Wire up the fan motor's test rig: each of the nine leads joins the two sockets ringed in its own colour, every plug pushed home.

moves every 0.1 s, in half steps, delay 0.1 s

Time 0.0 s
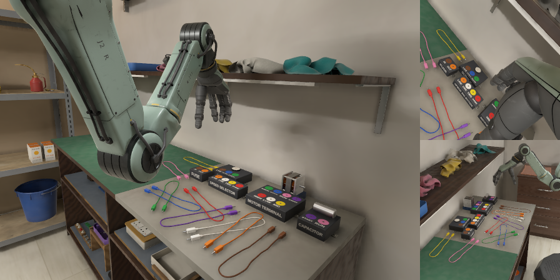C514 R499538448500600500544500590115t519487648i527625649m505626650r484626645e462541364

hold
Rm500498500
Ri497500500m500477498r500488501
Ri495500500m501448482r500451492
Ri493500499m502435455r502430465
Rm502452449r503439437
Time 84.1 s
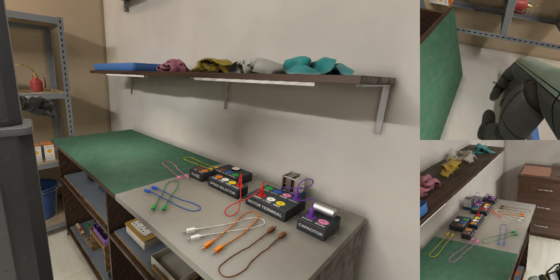C514 R303559578572543555448480583010t522536628i523577630m508552589r487548579e317578457

B500500447
B500500444
B500500442
B500500440
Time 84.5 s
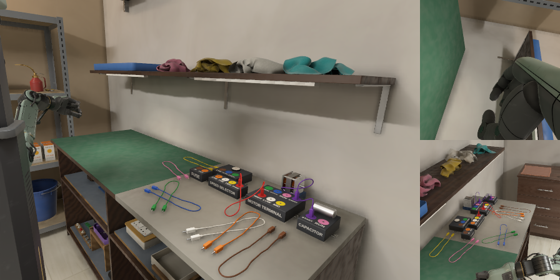C514 R334559584580543542463480591010t522536628i523577630m508552589r487548579e329578463

B500500437
R502500499 B500500434
B500500434
B500500432
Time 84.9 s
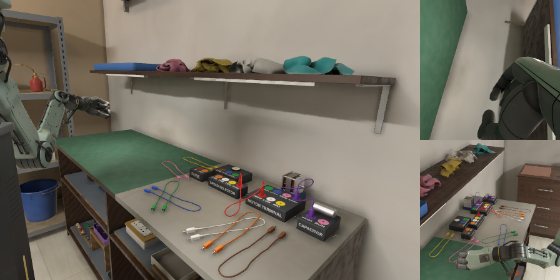C514 R372559585586543526481480596010t522536628i523577630m508552589r487548579e343578467

B500500432
R500500500 B500500431
B500500430
B500500430
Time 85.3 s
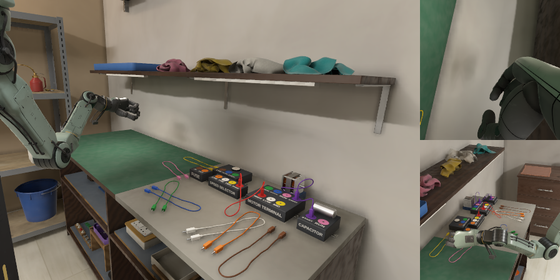C514 R412559578590543507502480598010t522536628i523577630m508552589r487548579e359578468

B500500431
B500500431
B500500432
B500500433
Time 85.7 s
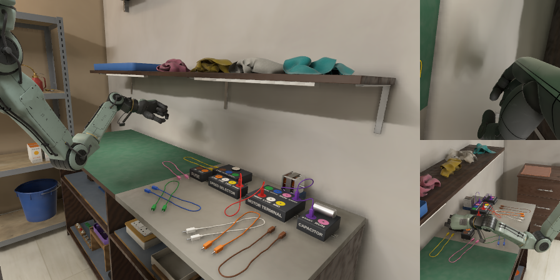C514 R451559561589543488523480595010t522536628i523577630m508552589r487548579e376578466

B500500435
B500500437
B500500439
B500500441
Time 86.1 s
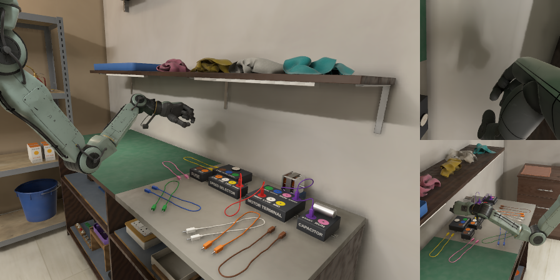C514 R483559539585543470541480589010t522536628i523577630m508552589r487548579e390578460

B500500444
B500500447
R498500501 B500500450
B500500453
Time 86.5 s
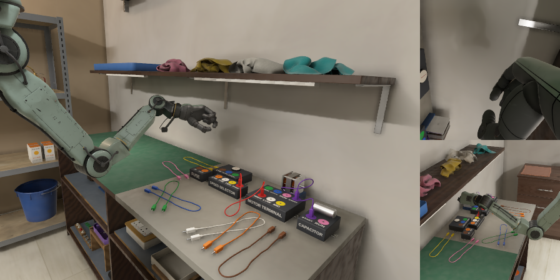C514 R507559514578543456556480580010t522536628i523577630m508552589r487548579e402578454

B500500456
B500500460
B500500464
R499498503 B500500469
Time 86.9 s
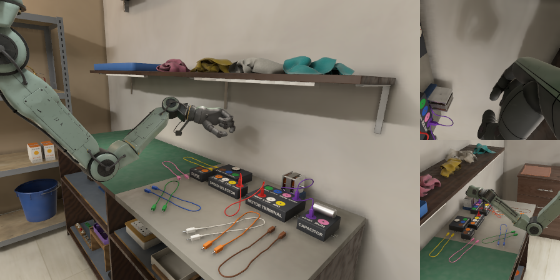C514 R523559493572543445567480572010t522536628i523577630m508552589r487548579e410578447

B500500473
B500500477
B500500481
B500500485
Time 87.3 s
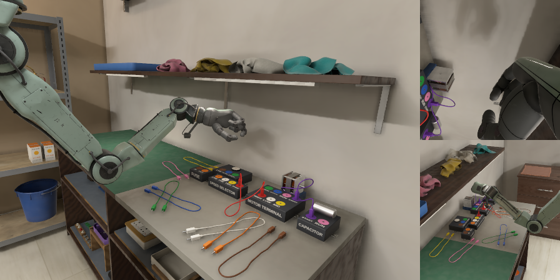C514 R531559478567543439573480566010t522536628i523577630m508552589r487548579e414578442

R498500501 B500500490
B500500495
B504500499
B515500500
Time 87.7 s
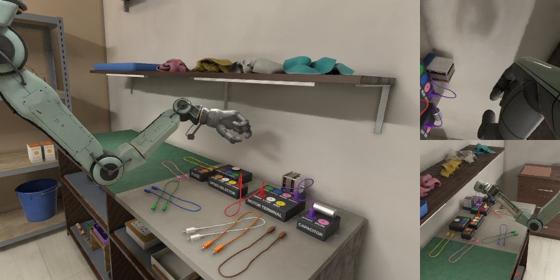C514 R533559472565543437575480563010t522536628i523577630m508552589r487548579e416578440

B528500500
B535500500
B533500500
B522500501
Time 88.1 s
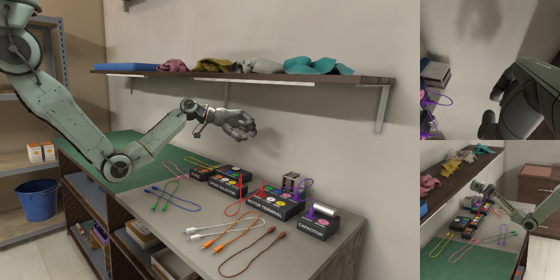C514 R541559479565543437575480563010t522536628i523577630m508552589r487548579e424578447

hold
hold
hold
hold
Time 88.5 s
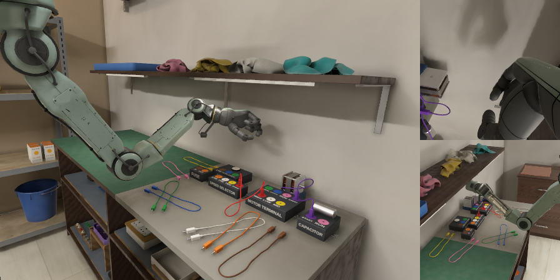C514 R545559483565543437575480563010t522536628i523577630m508552589r487548579e428578451

hold
hold
hold
hold
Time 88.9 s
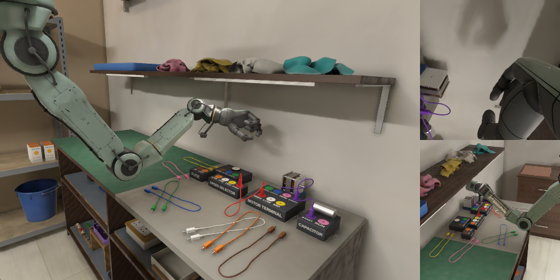C514 R545559483565543437575480563010t522536628i523577630m508552589r487548579e428578451

hold
hold
R500502500
R499512498e500514500
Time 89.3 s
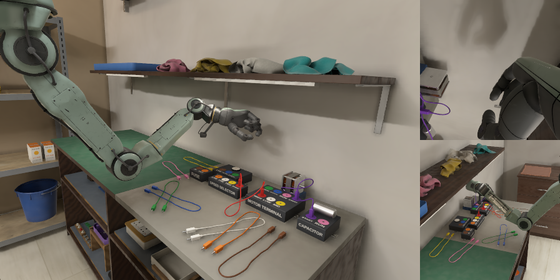C514 R545559483565543437575480563010t522536628i523577630m508552589r487548579e428578451

R500530500e500532500
R500544500e500542500
R501552502e496544497
R500550500e496542497
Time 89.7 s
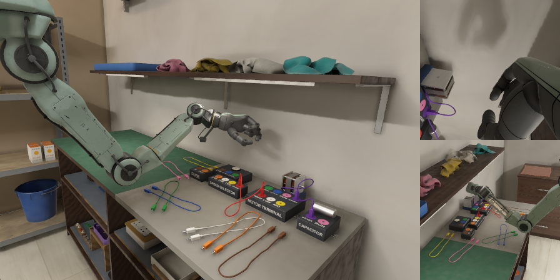C514 R545565483565543437575480563010t522536628i523577630m508552589r487548579e427584451

R500540500e500540500
R500536500e500540500
R500532500e503538501
R500518500e504530503
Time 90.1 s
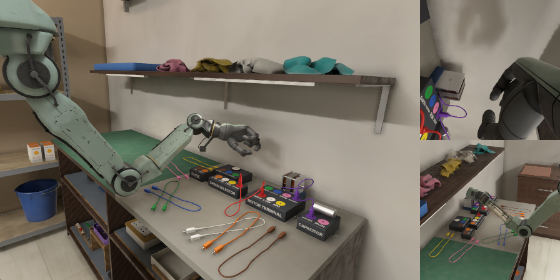C514 R545575483565543437575480563010t522536628i523577630m508552589r487548579e427593451

hold
hold
hold
hold
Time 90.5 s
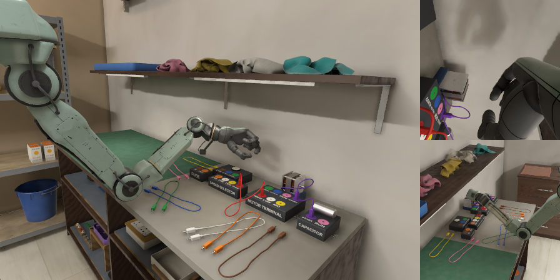C514 R545577483565543437575480563010t522536628i523577630m508552589r487548579e428597451

R495504503
R472510512
R445518525499500503500
R421526539499500507500
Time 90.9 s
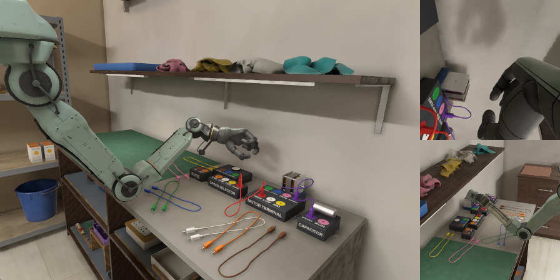C514 R543578484565543437575480563010t522536628i523577630m508552589r487548579e426598451

R405532547500500509500
R397534549500500509500
R397534549498500510500
R399534548499500512500
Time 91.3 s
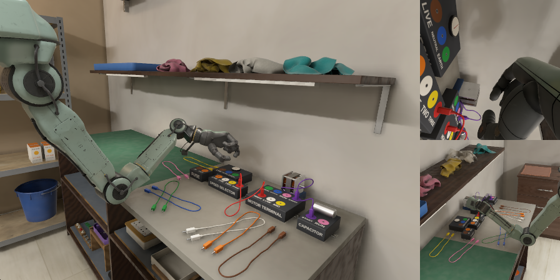C514 R523585494563547438575484564010t522536628i523577630m508552589r487548579e416602452

R400534550500500513500
R400536550500500513500
R400538550499500512500
R399540548499500512500
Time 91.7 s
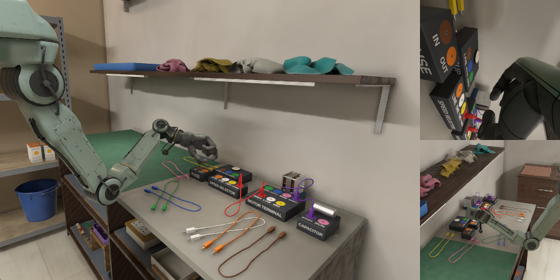C514 R500593505559552438576491565010t522536628i523577630m508552589r487548579e406604454

R399542548500502513500
R402544549499502512500
R405548547498500510500
R425548538499500507500
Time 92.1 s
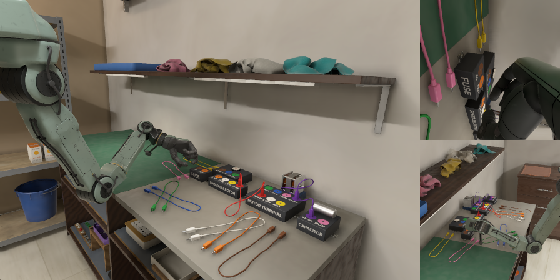C514 R478602516555556438576497565010t522536628i523577630m508552589r487548579e399604457

R450542525
R475526513502500504500
hold
hold
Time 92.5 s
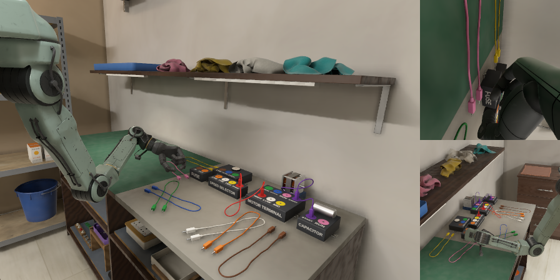C514 R466611522554557438576500565010t522536628i523577630m508552589r487548579e394604458

hold
R497520499501498502500
R495538498501496502500
R496536500501496502500
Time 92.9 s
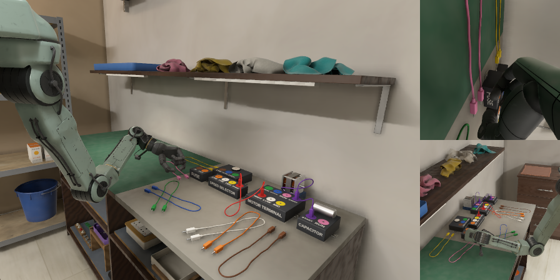C514 R465613522553558438576500565010t522536628i523577630m508552589r487548579e394605457

R500526500
R507516492
R514506484t500501500i500499500
R510502488
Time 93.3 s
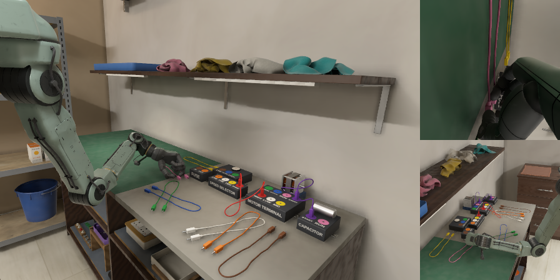C514 R466619521554559439575500567010t522536628i523577630m508552589r487548579e394606454

R504504496t501503499i501497499m500500498r500500498
Rt500502500i500498500m500500501r500500501
Rt500503501i500496501r500500501
Rt500502501i500496501r500500501
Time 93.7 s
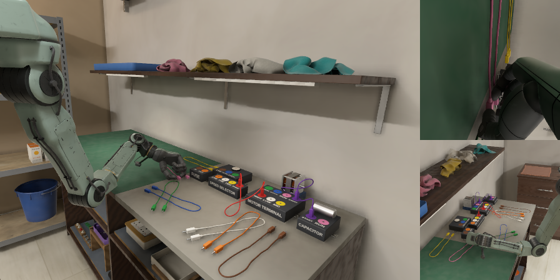C514 R467619520554559440575500567007t522538628i524576630m508552588r487548579e394606453

R499502498t500502500i500496500
Rt500502500i501495500
Rt500503500i501495500
Rt500503500i501495500
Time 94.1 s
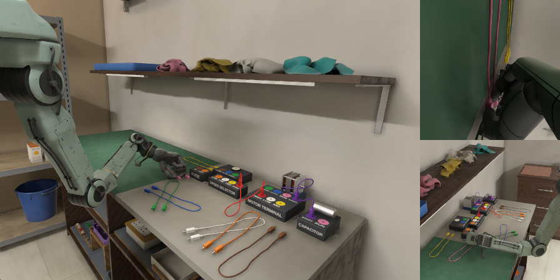C514 R467619520554559440575500567003t522540629i524573631m508552590r487548580e394606453

Rt500504500i501494500
Rt500502498i500496498m500500499
Rt501506496i501492496m500500496r500500497
Rt501511494i502489494r500500496
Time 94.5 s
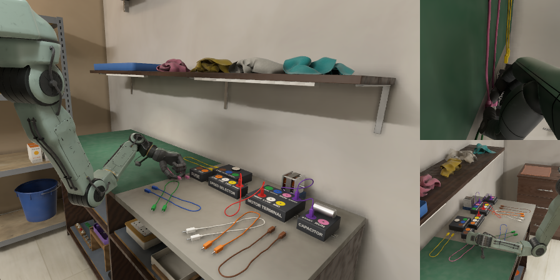C514 R467619520554559440575500567000t522542629i524570632m508552590r487548580e394606453

Rt502511495m500500496
Rm500500496r500500496
Rm500500496
Rm500500496r500500497
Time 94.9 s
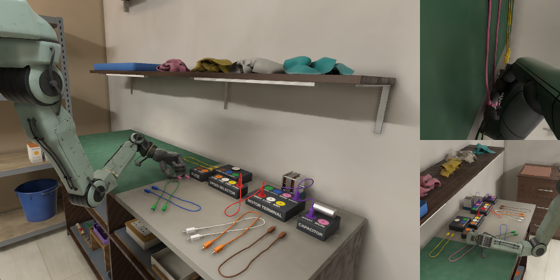C514 R467619520554559440575500567000t522543628i524569630m508553585r487548575e394606453

Rm500500496r500501497
R501498497502500499500t502512494i502488494m500500496r500501497
R504466487514504497500t503514493i503486493m500500496r500501497
R510430470531508496500t502513494i502488494r500501497
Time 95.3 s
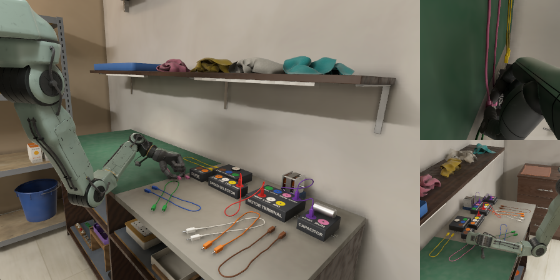C514 R467619520554559440575499567000t522543629i524569631m508553579r487549571e394607452

R518416442544512494500t502509496i502491496m500501498r500501497
R528420417547518492500t502510495i501490495r500501498
R537432399548524494500t502512494i502489493m500501499r500502499
R540446388548530494500t502513493i502487492
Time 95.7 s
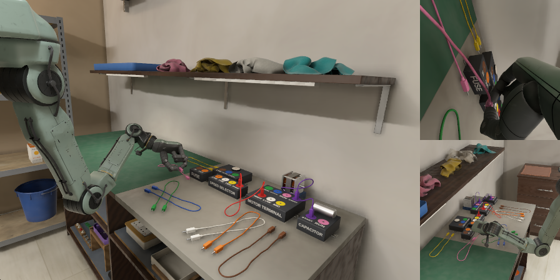C514 R471603508552573456580477556000t521542629i525568631m508553576r487550568e394609444

R543456380546534493500t503515492i503486491
R543464376544536494500i503486492
R545470375541538493500
R546472377541542493500
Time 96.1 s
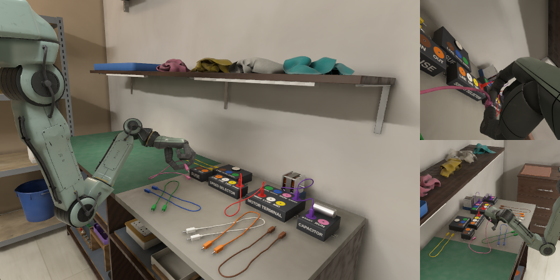C514 R480593483547584473588459524000t522543628i528568631m508554576r487552567e393612432

R546474378542544490500
R547472376541546488500
R548470377542546486500
R549470379544546485500
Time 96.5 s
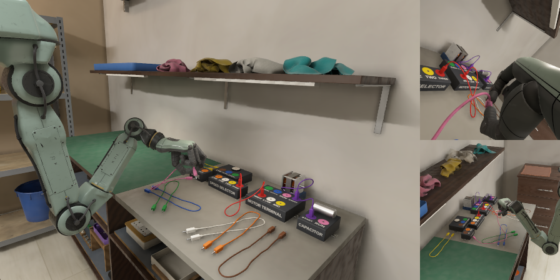C514 R490587457546588487586453481000t521543628i526568631m508554576r487552567e393613425

R550468381543546483500
R554466384539548480500
R557464386538546479500
R559464390538544477500
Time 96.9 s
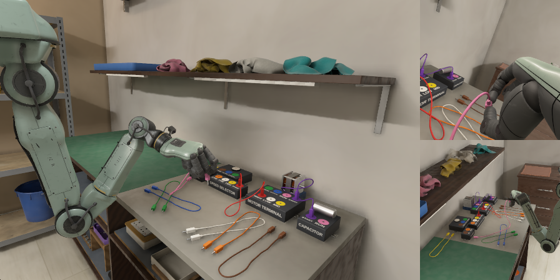C514 R501580431554584499566457439000t521543628i526568631m508554576r487552567e398613423

R574464407538540477500
R592468429535534480500
R607480473533524486500
R615494521533514490500
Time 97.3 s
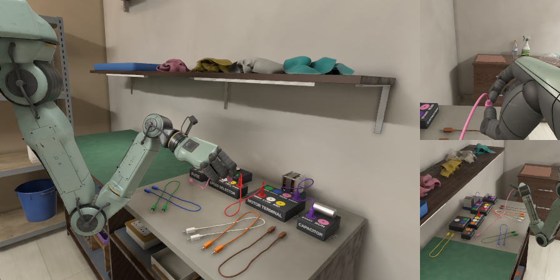C514 R517572411567574505539471412000t521543628i526568631m508554576r487552567e413609422

R612504558530506494500
R600512580530500498500
R590520591530498501500
R584522597527498504500
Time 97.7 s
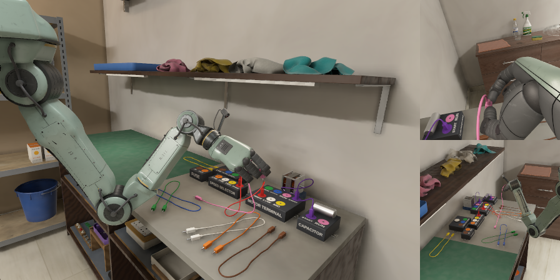C514 R541572421571568519533492406000t521543628i526568631m508554576r487552567e431602426

R581526600524500508500
R580532601523500511500
R573540593519500515500
R566544583514502520500
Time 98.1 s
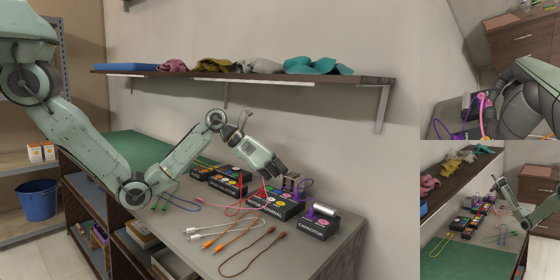C514 R559578443567567531532512406000t521543628i526568631m508554576r487552567e444593434

R556548572511502521500
R545554558506502521500
R537556546503504523500
R530558537499504525500
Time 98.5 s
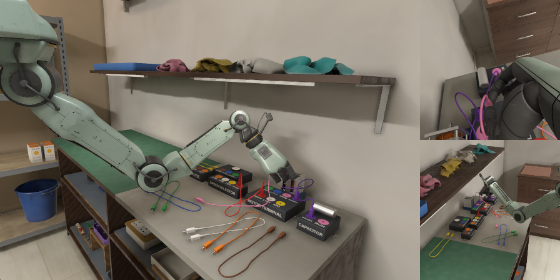C514 R572589459557574536527524407000t521543628i526568631m508554576r487552567e455581441

R521562525497504526500
R512554514496502524500
R503526505
hold
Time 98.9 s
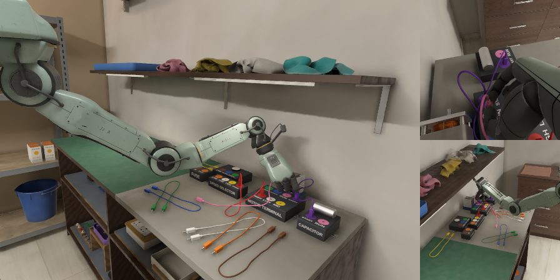C514 R576603464543584533520527406000t521543628i526568631m508554576r487552567e463569445

R498500501t503514493
Rt502509496i500491495
Rt501507497i499493496
hold
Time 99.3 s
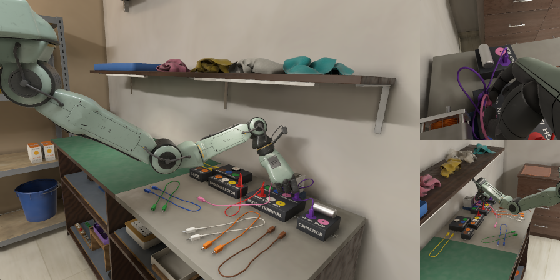C514 R576603464542585533520527406000t521543629i526568631m508554576r487552567e464568445

Rt502507497
hold
R498498501496500497500
R496498504488500490500
